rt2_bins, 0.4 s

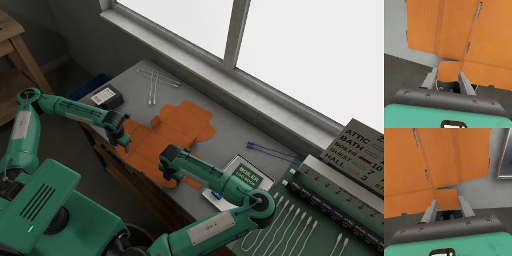R 442 -145 844, -1 -2 -100, -9 -100 2, 53. L 468 160 845, 1 1 -100, -8 -100 -1, 53. Base. Camera 46 -413 1888, 54 26 -80, 47 -88 4

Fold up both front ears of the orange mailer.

0 129 136 141 144 126 127 140 127 120 142 111 130 129 139 128 128 128
